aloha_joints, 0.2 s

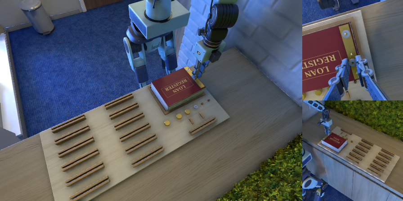R joints -35 26 -45 123 28 41 153, 426 -19 117, 1 0 -100, 1 100 0, 17. Torso joints 389. Base. Camera 716 -445 687, -41 26 -87, 49 87 3
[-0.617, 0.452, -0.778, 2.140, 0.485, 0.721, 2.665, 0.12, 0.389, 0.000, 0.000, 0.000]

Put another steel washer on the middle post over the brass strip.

[-0.630, 0.436, -0.781, 2.177, 0.482, 0.699, 2.666, 0.00, 0.389, 0.000, 0.000, 0.000]
